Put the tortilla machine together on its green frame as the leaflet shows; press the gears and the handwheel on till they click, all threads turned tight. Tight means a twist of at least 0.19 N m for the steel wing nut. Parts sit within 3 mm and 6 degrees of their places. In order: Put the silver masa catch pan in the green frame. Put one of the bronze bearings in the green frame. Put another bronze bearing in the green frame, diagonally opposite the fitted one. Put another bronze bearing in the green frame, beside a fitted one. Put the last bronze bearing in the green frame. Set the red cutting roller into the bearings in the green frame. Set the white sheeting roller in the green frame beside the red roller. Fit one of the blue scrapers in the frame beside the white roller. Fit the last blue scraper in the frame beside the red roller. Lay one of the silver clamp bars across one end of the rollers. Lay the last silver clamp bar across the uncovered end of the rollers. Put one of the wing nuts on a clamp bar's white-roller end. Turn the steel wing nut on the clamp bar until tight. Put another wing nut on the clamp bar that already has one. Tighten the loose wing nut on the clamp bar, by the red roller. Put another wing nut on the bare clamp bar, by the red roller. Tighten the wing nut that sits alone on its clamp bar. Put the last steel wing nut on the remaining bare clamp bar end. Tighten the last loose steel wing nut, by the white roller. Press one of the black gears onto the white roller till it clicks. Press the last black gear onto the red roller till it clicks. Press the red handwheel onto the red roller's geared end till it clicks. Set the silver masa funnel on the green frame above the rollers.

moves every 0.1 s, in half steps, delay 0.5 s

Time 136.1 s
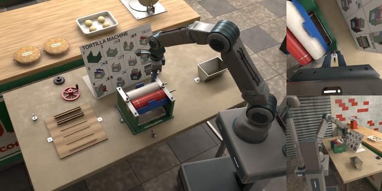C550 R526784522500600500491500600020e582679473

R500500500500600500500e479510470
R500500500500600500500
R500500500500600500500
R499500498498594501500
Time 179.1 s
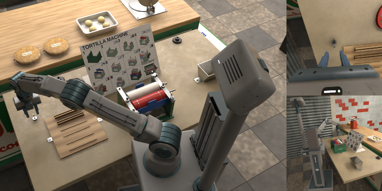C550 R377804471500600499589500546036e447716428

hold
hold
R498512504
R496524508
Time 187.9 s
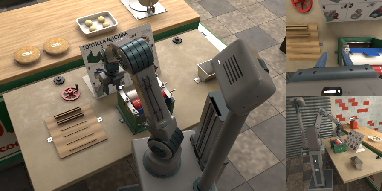C550 R474780490500600500583500556048e500666428

R538500481502486499500
R529500468499488498500
R518500463500488500500
R502500464500488500500
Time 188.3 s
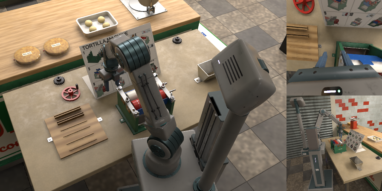C550 R474780497500600499577500564048e499668433

R488498469499488498500
R473500480499488498500
R464500494500486500500
R465500510500486500500
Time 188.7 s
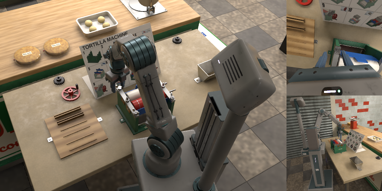C550 R481780494500600500571500571048e504665430

R472500522498488501500
R482502530498488501500
R499500533501486502500
R517500527501486502500
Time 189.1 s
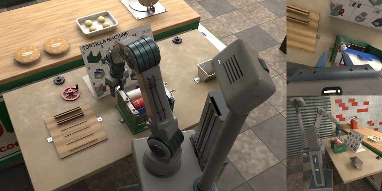C550 R481780488500600500565500576048e506664427

R529500521500488500500
R537500508500488500500
R540500491502488499500
R537498476502486499500
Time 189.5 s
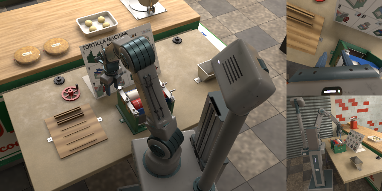C550 R474780491500600500557500582048e502666430

R529500472500488500500
R513500481
R504500492500498500500
hold
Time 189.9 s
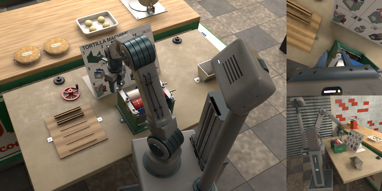C550 R479780495500600500548501588048e504666433

hold
R492502520
R488508538
R486518536
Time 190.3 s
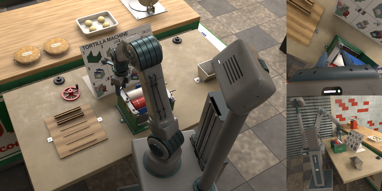C550 R485780491500600500542500591048e508664430

R493522522
R499514508
hold
hold
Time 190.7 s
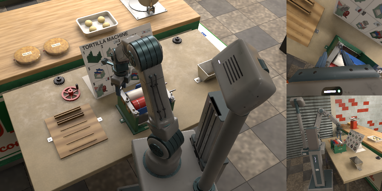C550 R485780492500600500541500591048e508664430

R500500500500500500460
R500500500500500500460
R500500500500500500461
hold
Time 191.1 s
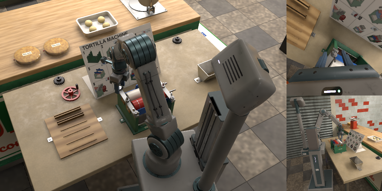C550 R483784497500600500541500591048e503667436

R500500503500506500500
R500500503500540500500
R500500503500578500500
R500500503500596500500
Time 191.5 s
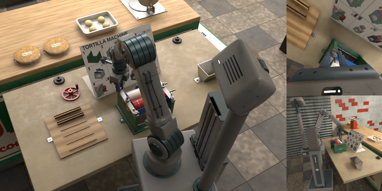C550 R483784497500600500541500591020e503667436

R500500503500600500500
R500500503500602500500
R500500503500602500500
R503500500500602500500
